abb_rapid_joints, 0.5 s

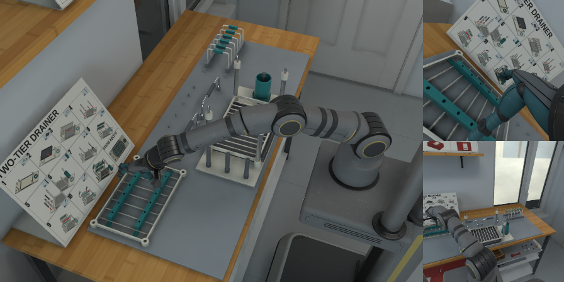R joints -28 60 0 53 -28 36 47, 649 268 86, 2 0 -100, 100 0 2, 81, tips 13 -25 94, 18 104 95, 4 104 96. Torso joints 577. Base. Camera 161 926 1141, 24 -63 -74, -93 -36 0
MoveAbsJ [-28.1,59.7,-0.5,53.0,-28.4,36.0,46.6], vmax, fine, tool0;
g_MoveTo 80.6;
Set_thumb [12.9,-25.3,94.3];
Set_index [17.6,103.9,95.0];
Set_middle [3.8,104.5,95.7];
Set_torso [576.6];
Set_base [0.0,0.0,0.0];

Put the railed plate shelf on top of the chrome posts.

MoveAbsJ [-29.1,65.9,-2.0,49.3,-29.0,33.5,48.7], vmax, fine, tool0;
Set_thumb [12.7,-25.3,94.5];
Set_index [17.5,103.7,94.7];
Set_middle [3.8,104.3,95.6];
